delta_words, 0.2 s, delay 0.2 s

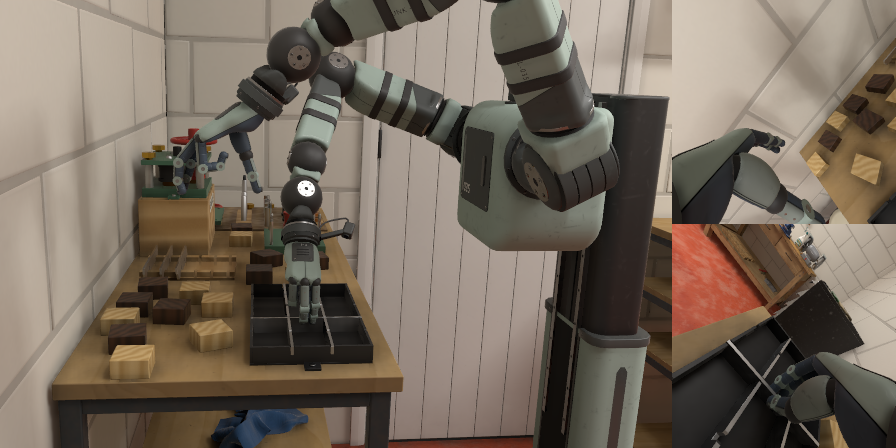R -34 374 997, -2 100 -2, 9 -2 -100, 0, tips 13 32 104, 20 44 105, 5 45 104, -8 36 47. L -153 150 890, 0 100 0, 99 0 11, 81, tips 13 11 103, 20 -89 104, 6 -89 105, -8 -34 56. Base. Camera 404, 1 22 98, 100 -3 0

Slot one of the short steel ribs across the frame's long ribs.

R left 2 up 11 away 1 tipaway 0 open 3t500499500i500502500m500501500r500500500 L right 0 tipaway 0t500500500i500500500m500500500r500500500 B500500500
